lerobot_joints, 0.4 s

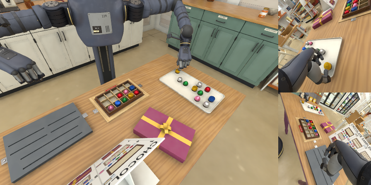R joints 80 70 -61 101 108 -78 -28, 501 -300 179, 0 0 -100, 50 87 0, 0, tips 17 35 107, 18 58 108, 7 43 74, -10 40 66, -21 39 60. L joints 76 105 -90 121 91 -39 -9, 392 425 24, 0 0 -100, -92 39 0, 22, tips 17 -21 106, 17 -73 108, 6 -44 74, -10 -40 66, -22 -39 60. Torso joints 644. Base. Camera 966 -67 515, -64 26 -72, 33 94 4
{"right_j1.pos": 79.9, "right_j2.pos": 69.7, "right_j3.pos": -60.6, "right_j4.pos": 101.1, "right_j5.pos": 108.1, "right_j6.pos": -77.6, "right_j7.pos": -28.3, "right_grip.pos": 0, "right_thumb_x.pos": 17.2, "right_thumb_y.pos": 35.2, "right_thumb_z.pos": 106.7, "right_index_x.pos": 18.3, "right_index_y.pos": 58.1, "right_index_z.pos": 108.1, "right_middle_x.pos": 6.5, "right_middle_y.pos": 43.1, "right_middle_z.pos": 73.9, "right_ring_x.pos": -10.1, "right_ring_y.pos": 40.1, "right_ring_z.pos": 65.8, "right_little_x.pos": -21.1, "right_little_y.pos": 38.8, "right_little_z.pos": 59.6, "left_j1.pos": 75.8, "left_j2.pos": 104.6, "left_j3.pos": -90.4, "left_j4.pos": 121.3, "left_j5.pos": 90.9, "left_j6.pos": -39.3, "left_j7.pos": -8.5, "left_grip.pos": 23, "left_thumb_x.pos": 16.6, "left_thumb_y.pos": -21.2, "left_thumb_z.pos": 106.2, "left_index_x.pos": 16.7, "left_index_y.pos": -73.0, "left_index_z.pos": 107.6, "left_middle_x.pos": 5.8, "left_middle_y.pos": -43.5, "left_middle_z.pos": 74.1, "left_ring_x.pos": -10.3, "left_ring_y.pos": -40.0, "left_ring_z.pos": 66.2, "left_little_x.pos": -21.7, "left_little_y.pos": -38.9, "left_little_z.pos": 59.6, "t1.pos": 643.6, "forward.pos": 0.0, "left.pos": 0.0, "turn_left.pos": 0.0}

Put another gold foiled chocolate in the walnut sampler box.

{"right_j1.pos": 79.9, "right_j2.pos": 69.6, "right_j3.pos": -60.6, "right_j4.pos": 101.0, "right_j5.pos": 108.1, "right_j6.pos": -77.6, "right_j7.pos": -28.2, "right_grip.pos": 1, "right_thumb_x.pos": 17.2, "right_thumb_y.pos": 35.2, "right_thumb_z.pos": 106.7, "right_index_x.pos": 18.2, "right_index_y.pos": 58.0, "right_index_z.pos": 108.1, "right_middle_x.pos": 6.5, "right_middle_y.pos": 43.9, "right_middle_z.pos": 73.8, "right_ring_x.pos": -10.2, "right_ring_y.pos": 40.4, "right_ring_z.pos": 65.3, "right_little_x.pos": -21.6, "right_little_y.pos": 39.5, "right_little_z.pos": 58.9, "left_j1.pos": 75.1, "left_j2.pos": 103.8, "left_j3.pos": -91.3, "left_j4.pos": 120.5, "left_j5.pos": 90.3, "left_j6.pos": -37.9, "left_j7.pos": -8.6, "left_grip.pos": 22, "left_thumb_x.pos": 16.6, "left_thumb_y.pos": -23.1, "left_thumb_z.pos": 106.2, "left_index_x.pos": 16.7, "left_index_y.pos": -71.0, "left_index_z.pos": 107.6, "left_middle_x.pos": 5.8, "left_middle_y.pos": -43.5, "left_middle_z.pos": 74.2, "left_ring_x.pos": -10.4, "left_ring_y.pos": -40.2, "left_ring_z.pos": 66.2, "left_little_x.pos": -21.5, "left_little_y.pos": -38.8, "left_little_z.pos": 59.6, "t1.pos": 643.6, "forward.pos": -0.2, "left.pos": 0.0, "turn_left.pos": 0.0}
